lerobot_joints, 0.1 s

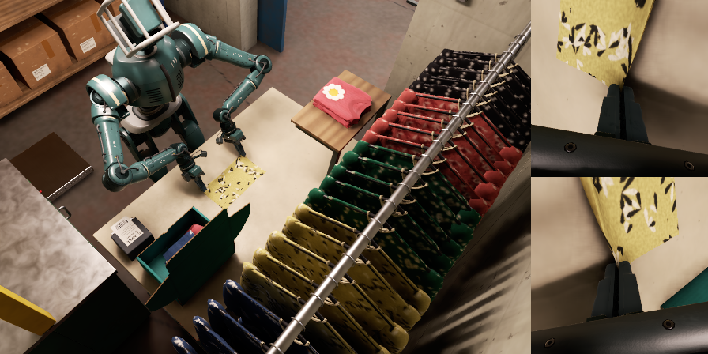R joints 76 35 -118 122 23 -75 19, 408 -115 29, 57 1 -82, 82 0 57, 2. L joints 59 43 -100 124 18 -79 4, 402 139 28, 56 1 -83, -83 -1 -56, 2. Torso joints 424. Base. Camera 1163 -617 1501, -34 42 -84, 75 66 3
{"right_j1.pos": 76.2, "right_j2.pos": 34.5, "right_j3.pos": -118.4, "right_j4.pos": 122.1, "right_j5.pos": 22.9, "right_j6.pos": -74.7, "right_j7.pos": 19.2, "right_grip.pos": 2, "left_j1.pos": 58.7, "left_j2.pos": 43.3, "left_j3.pos": -99.5, "left_j4.pos": 124.0, "left_j5.pos": 18.5, "left_j6.pos": -79.1, "left_j7.pos": 4.2, "left_grip.pos": 2, "t1.pos": 423.5, "forward.pos": 0.0, "left.pos": 0.0, "turn_left.pos": 0.0}

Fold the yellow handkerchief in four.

{"right_j1.pos": 77.8, "right_j2.pos": 34.9, "right_j3.pos": -118.4, "right_j4.pos": 124.4, "right_j5.pos": 24.1, "right_j6.pos": -76.0, "right_j7.pos": 19.5, "right_grip.pos": 23, "left_j1.pos": 59.6, "left_j2.pos": 43.9, "left_j3.pos": -99.0, "left_j4.pos": 126.4, "left_j5.pos": 19.6, "left_j6.pos": -80.9, "left_j7.pos": 4.2, "left_grip.pos": 23, "t1.pos": 424.2, "forward.pos": 0.0, "left.pos": 0.0, "turn_left.pos": 0.0}
